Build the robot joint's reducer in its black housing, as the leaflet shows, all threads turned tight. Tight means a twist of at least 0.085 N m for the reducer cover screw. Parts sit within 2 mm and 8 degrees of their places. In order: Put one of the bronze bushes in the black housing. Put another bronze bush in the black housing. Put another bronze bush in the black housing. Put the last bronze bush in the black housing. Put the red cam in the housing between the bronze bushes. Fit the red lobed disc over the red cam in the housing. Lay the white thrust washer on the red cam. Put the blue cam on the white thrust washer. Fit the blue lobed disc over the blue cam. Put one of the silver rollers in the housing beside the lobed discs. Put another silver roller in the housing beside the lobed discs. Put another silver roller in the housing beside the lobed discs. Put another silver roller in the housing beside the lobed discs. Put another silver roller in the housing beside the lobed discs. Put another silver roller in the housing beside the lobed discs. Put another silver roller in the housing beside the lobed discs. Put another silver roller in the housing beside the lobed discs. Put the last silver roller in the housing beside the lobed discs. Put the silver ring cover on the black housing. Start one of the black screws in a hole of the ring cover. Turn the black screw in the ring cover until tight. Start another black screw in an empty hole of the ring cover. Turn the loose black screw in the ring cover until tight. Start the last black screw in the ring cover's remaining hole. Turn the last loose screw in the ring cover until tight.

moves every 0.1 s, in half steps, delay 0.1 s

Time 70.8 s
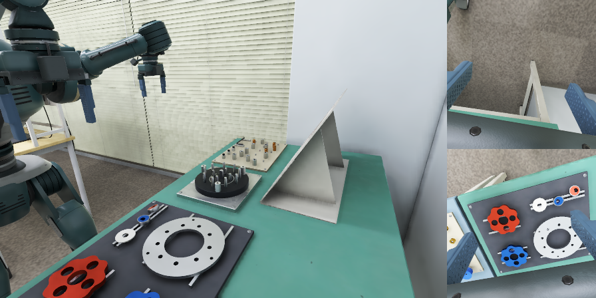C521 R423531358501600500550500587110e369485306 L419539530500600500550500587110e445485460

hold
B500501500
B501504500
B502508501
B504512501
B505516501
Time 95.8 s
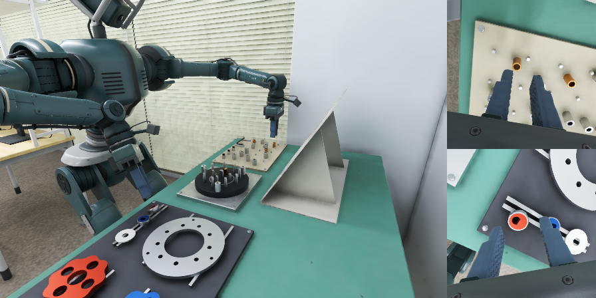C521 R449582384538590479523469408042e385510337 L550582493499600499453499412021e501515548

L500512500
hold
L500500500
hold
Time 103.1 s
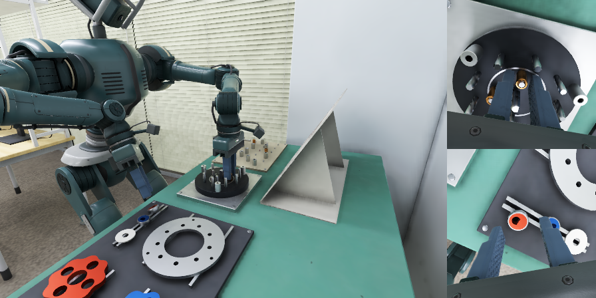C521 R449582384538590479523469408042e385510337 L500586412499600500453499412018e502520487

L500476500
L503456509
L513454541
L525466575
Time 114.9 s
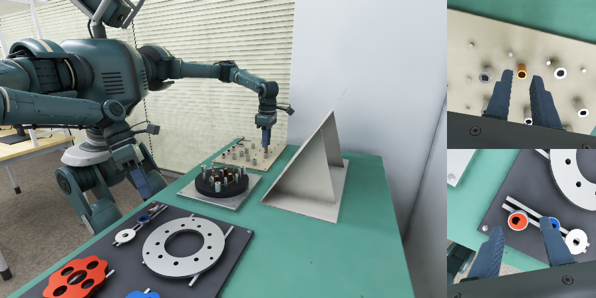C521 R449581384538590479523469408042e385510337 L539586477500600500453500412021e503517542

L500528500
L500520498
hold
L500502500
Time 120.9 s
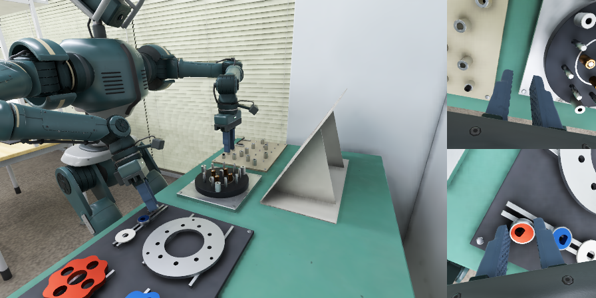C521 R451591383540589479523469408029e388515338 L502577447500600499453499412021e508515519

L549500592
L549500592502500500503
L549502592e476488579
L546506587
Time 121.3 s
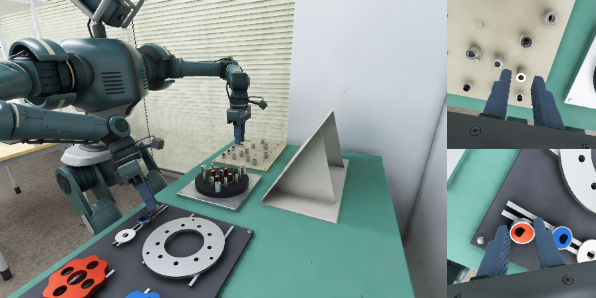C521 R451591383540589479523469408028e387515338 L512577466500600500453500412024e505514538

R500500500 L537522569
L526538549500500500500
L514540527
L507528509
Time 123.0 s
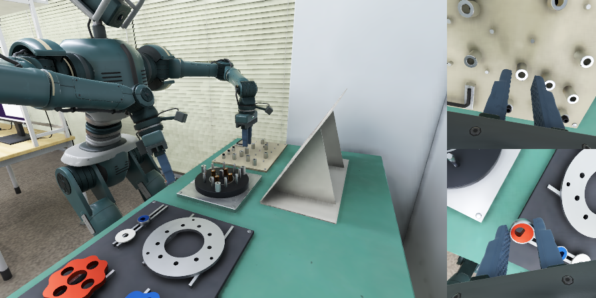C521 R465576393529594484526476406028e405506342 L520585479500600500453500412024e500515550

R581500561514498523500
R581500561514498523500e588504564
R579500560514498523500
R572498553513498520500
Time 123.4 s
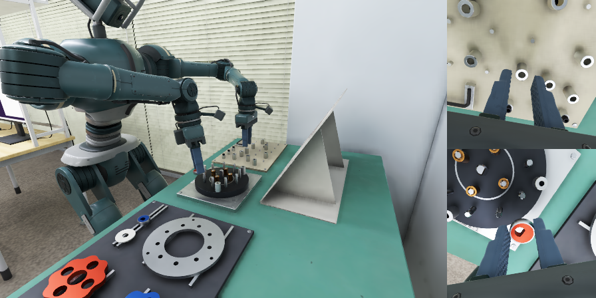C521 R482576406512599494531490405028e426507354 L520585479500600500453500412024e500515550

R560502543509498516500
R542504528505498509500
R524508516
R509506506500500500500
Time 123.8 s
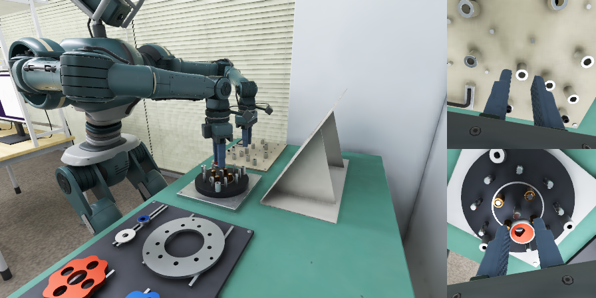C521 R494576415499600501533501405028e438509366 L520585479500600500453500412024e500515550

R504504501
hold
hold
hold
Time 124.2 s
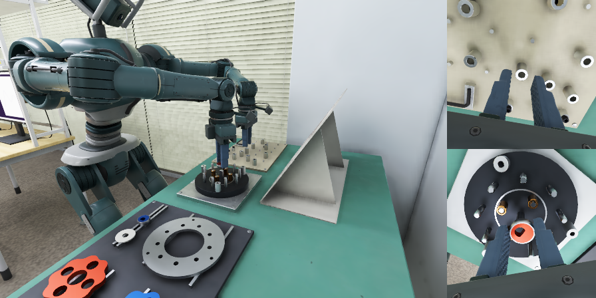C521 R495577416499600501533501405028e439510368 L519585479500600500453500412024e500515550

R498504500
R498508500
R498512500500498502500
R498512500
R500512500500498500500
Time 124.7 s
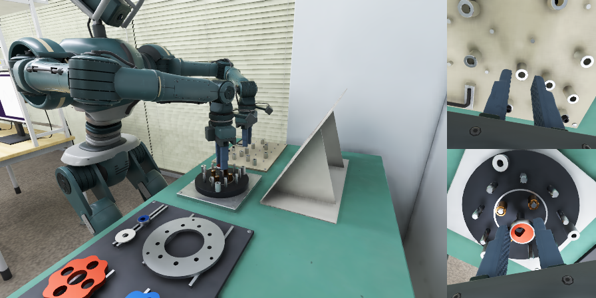C521 R495579416498600500533501406028e439511368 L520585479500600500453500412024e500515550

R500510500
R500510500
R500512500
R500512500
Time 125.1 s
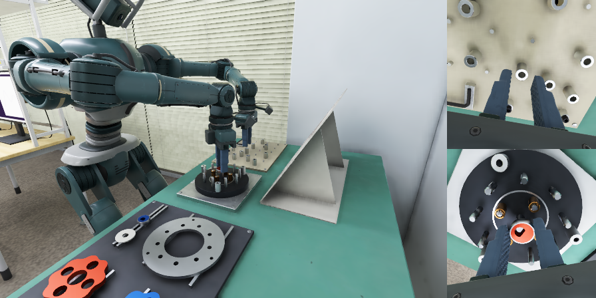C521 R495581416499600500534501406028e439512368 L520585479500600500453500412024e500515550

R500510500
R500510500
R500510500
R500510500
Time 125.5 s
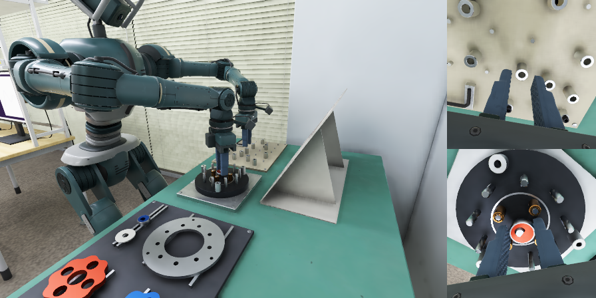C521 R495583416499600501534501406028e439513368 L520585479500600500453500412024e500515550

R500510500
R500512500
R500512500
R500512498
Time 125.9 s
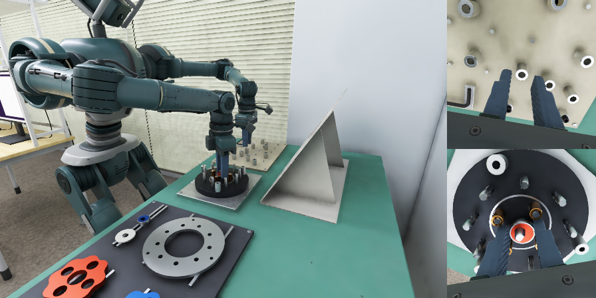C521 R495586416499600501534501406028e439514369 L520585479500600500453500412024e500515550

R500510498
R500508500
hold
hold
R500502500500500500510
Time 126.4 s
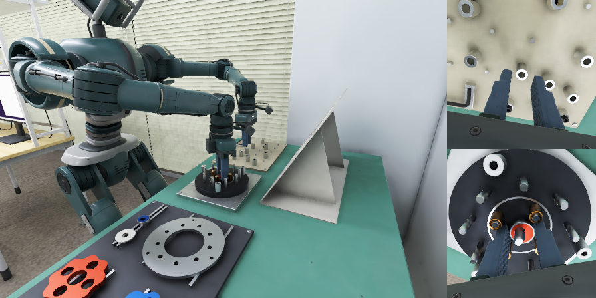C521 R495588416499600500534501406028e439515369 L519585479500600500453500412024e500515550

R500502500500500500507
hold
hold
R500486500
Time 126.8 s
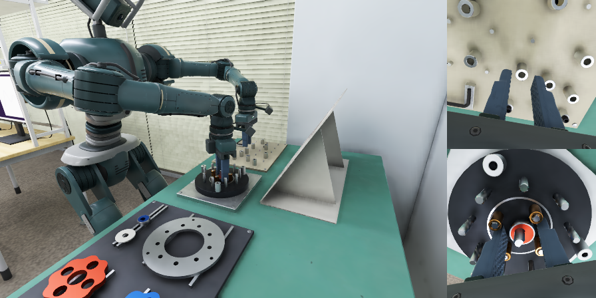C521 R495588416499600500534501406035e439515369 L519585479500600500453500412024e500515550

R500458500
R490442486500500500505
R467452456
R448470428500498500513
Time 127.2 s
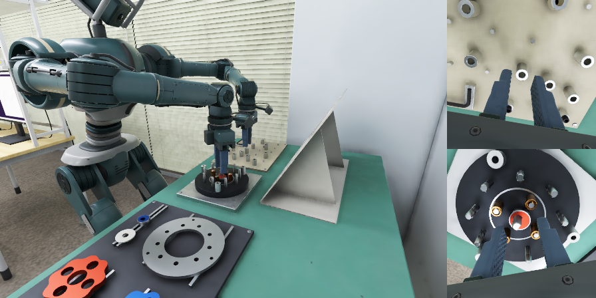C521 R494580414499600500534501406040e438512367 L520585480500600500453500412024e500515550

R436486412
R433496409500498500510
R433502409
R433502407500498500510e412490444 Le500500502
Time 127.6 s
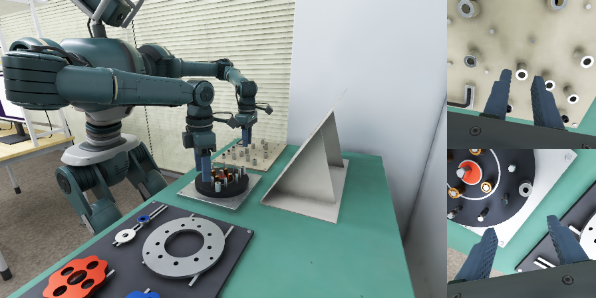C521 R482577398499600500535500406059e424509353 L520585479500600500453500412024e500515550

R433500407
R433500409500500500510
R433500407
R433500407500498500510
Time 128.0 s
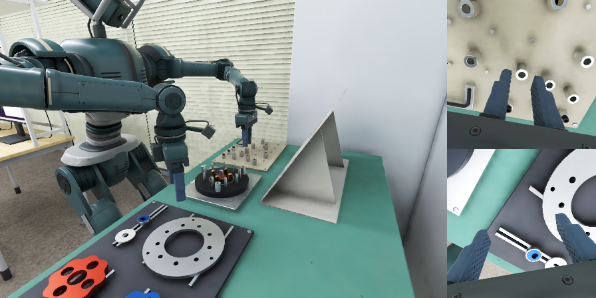C521 R466577376500600500536500407078e404508342 L519585479500600500453500412024e500515550

R433500407
R433500407500498500510
R434500409
R434502409500498500510
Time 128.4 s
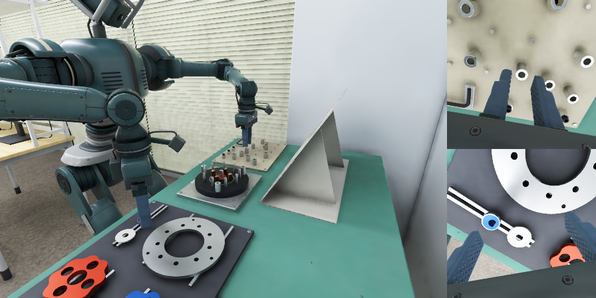C521 R452577357500600500537500407097e383508337 L519585479500600500453500412024e500515550

R435502408
R438504414500498500504
R446512426
R461522445
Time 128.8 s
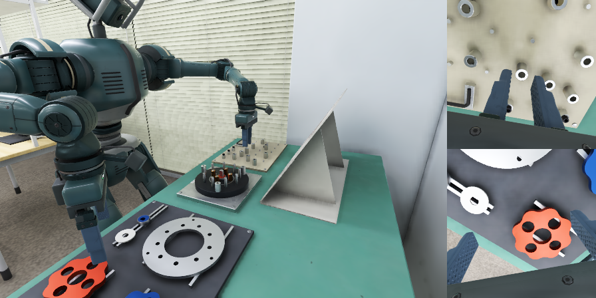C521 R439577338500600500538500408109e366509337 L519585479500600500453500412024e500515550

R477526468
R490522486
R498512498
hold
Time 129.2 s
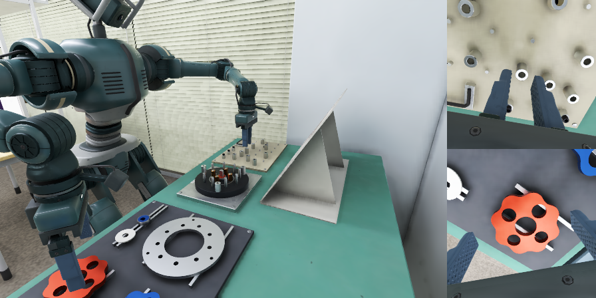C521 R435582332500600500538500408109e361510338 L520585479500600500453500412024e500515550

hold
R500500500
R500506498
R499518496498500500500
R497528495498500500495
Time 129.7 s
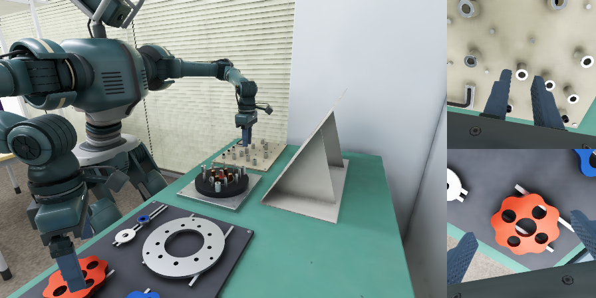C521 R435582332500600500538500408109e361511338 L520585479500600500453500412024e500515550

R495530495e507500497
R495530495498500502500
R499528496
R500524500
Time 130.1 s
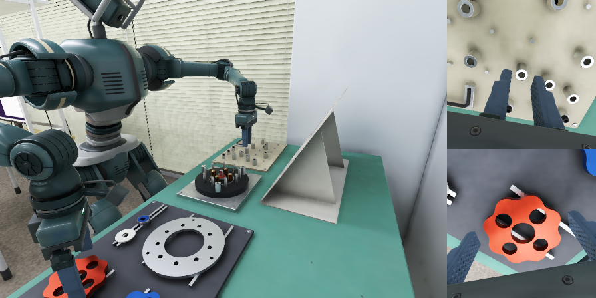C521 R434589331500600499538499408104e362511338 L519585479500600500453500412024e500515550

R500514500
hold
hold
R500500500500500500477
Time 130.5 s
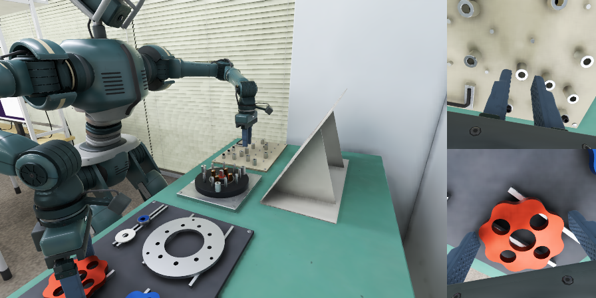C521 R434592331499600498539499408104e363512338 L519585479500600500453500412024e500515550

hold
hold
hold
hold
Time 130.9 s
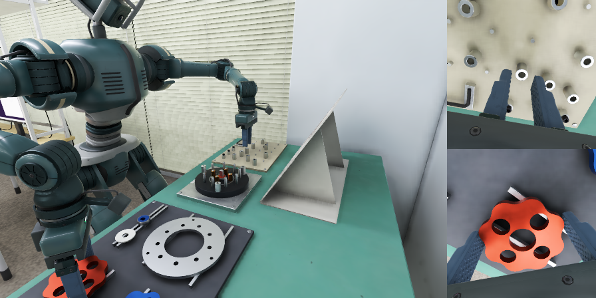C521 R434592331499600498538499408092e363512338 L520585479500600500453500412024e500515550

hold
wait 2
R500476500
R503450505
R518430523
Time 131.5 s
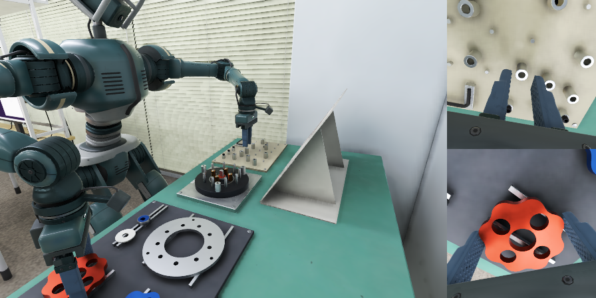C521 R434589331500600498538499408092e363511338 L520585479500600500453500412024e500515550

R535430547
R553454570
R564482586e568492494
R569498593e582492494
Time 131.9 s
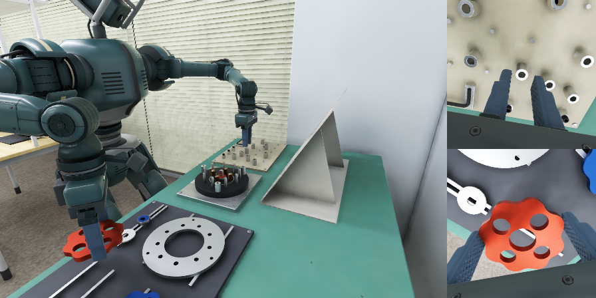C521 R440578340500600498538498408092e366509337 L519585479500600500453500412024e500515550

R571500595e587494499
R571500595e594496506
R569500593e599496513
R569498593
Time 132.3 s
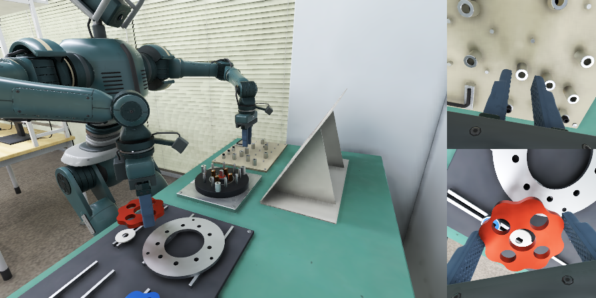C521 R457578362500600498538498408092e385508337 L519585479500600500453500412024e500515550

R569498593
R571500595
R571500595
R569500595
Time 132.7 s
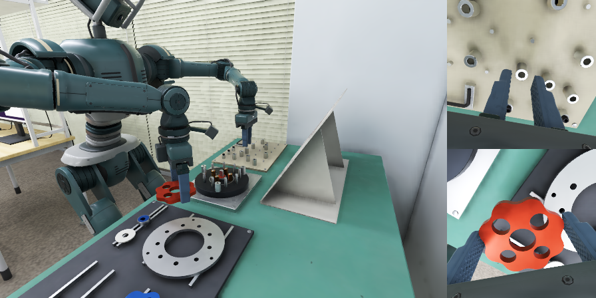C521 R472578382500600499538499408092e406508343 L520585479500600500453500412024e500515550

R571498595e595502559
R571498594e592500567
R569498591e583498571
R563500584e571504569
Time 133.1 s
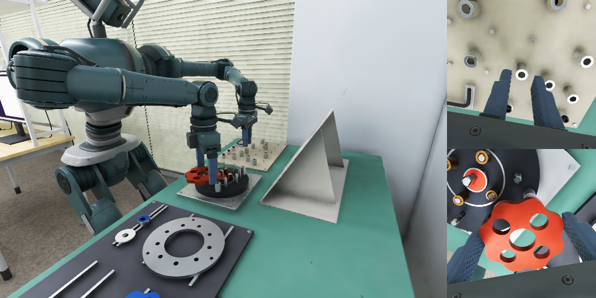C521 R486578402500600499538499408092e426509355 L520585479500600500453500412024e500515550

R552500572
R538504551
R521510530
R510508512
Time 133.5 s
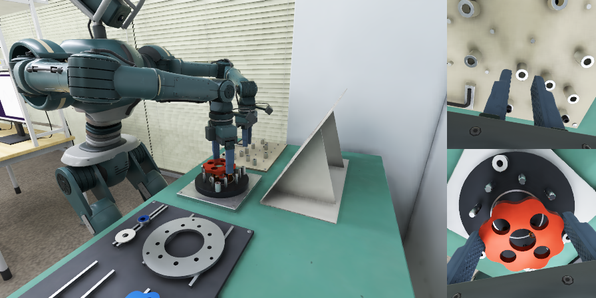C521 R496578415500600499538499408092e439510368 L520585479500600500453500412024e500515550

hold
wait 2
R500502498
R500508498
R498512500
